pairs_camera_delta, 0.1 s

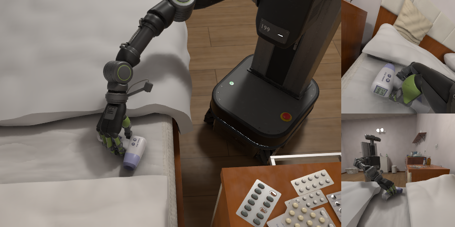R -140 91 934, 23 74 63, -43 66 -62, 40, tips 15 22 113, 25 77 114, 7 81 114, -11 73 111, -27 74 99. Camera 1377, -3 -57 -82

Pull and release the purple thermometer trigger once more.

position x=+0 y=+0 z=-1 grip=+1 thumb thumb_x=+0 thumb_y=+1 thumb_z=+0 index index_x=+0 index_y=+3 index_z=+0 middle middle_x=+0 middle_y=+1 middle_z=+0 ring ring_x=+0 ring_y=+2 ring_z=+0 little little_x=+0 little_y=+2 little_z=+0
